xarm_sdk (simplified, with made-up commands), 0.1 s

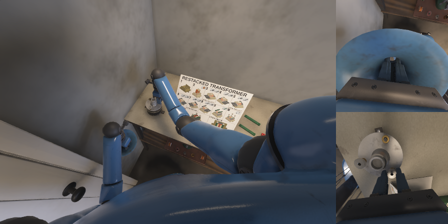R 630 -129 103, 0 0 -100, 78 -63 0, 24. L 400 146 53, 0 0 -100, -65 -76 0, 13. Base. Head -17 57. Camera 97 -21 798, 52 -16 -84, -30 -96 0
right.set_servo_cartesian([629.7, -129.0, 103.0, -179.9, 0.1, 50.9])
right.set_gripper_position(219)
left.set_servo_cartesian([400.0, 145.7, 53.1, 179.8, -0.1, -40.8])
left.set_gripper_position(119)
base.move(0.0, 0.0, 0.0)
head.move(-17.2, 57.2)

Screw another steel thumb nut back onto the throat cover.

right.set_servo_cartesian([631.0, -129.2, 103.6, -180.0, 0.0, 39.1])
right.set_gripper_position(0)
left.set_servo_cartesian([400.0, 145.7, 53.6, 179.8, -0.1, -40.8])
left.set_gripper_position(164)
